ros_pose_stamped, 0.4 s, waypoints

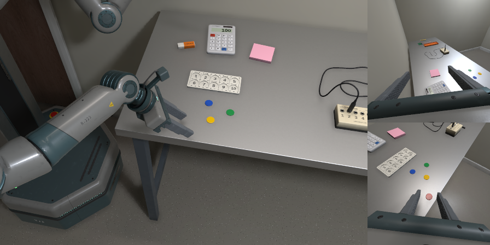R 656 -152 838, 53 29 -80, 48 -88 0, 54. L 653 325 1056, 88 -24 -42, -24 -97 5, 128. Camera 768 -726 1619, -12 59 -80, 98 19 0
right_pose: {position: {x: 0.6563, y: -0.1516, z: 0.8375}, orientation: {x: -0.919, y: -0.234, z: -0.307, w: 0.080}}
right_gripper: {position: 0.0544}
left_pose: {position: {x: 0.6534, y: 0.3252, z: 1.0556}, orientation: {x: 0.839, y: -0.089, z: 0.531, w: 0.084}}
left_gripper: {position: 0.1280}

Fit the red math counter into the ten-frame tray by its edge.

right_pose: {position: {x: 0.6604, y: -0.1517, z: 0.8369}, orientation: {x: -0.918, y: -0.234, z: -0.309, w: 0.080}}
left_pose: {position: {x: 0.6533, y: 0.3250, z: 1.0558}, orientation: {x: 0.838, y: -0.089, z: 0.531, w: 0.084}}
